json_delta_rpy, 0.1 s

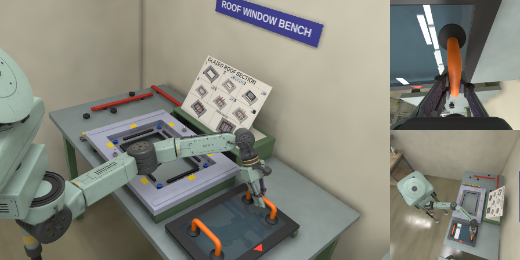R 918 207 91, 34 -37 -86, 82 56 9, 16. Base. Camera 529 -683 953, 11 84 -53, 99 -7 8

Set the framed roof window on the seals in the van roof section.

{"arm": {"position": {"x": -2.0, "y": -1.2, "z": 9.0}, "rotation": {"roll": 0.1, "pitch": -0.4, "yaw": 0.0}, "grip": 0.00}}
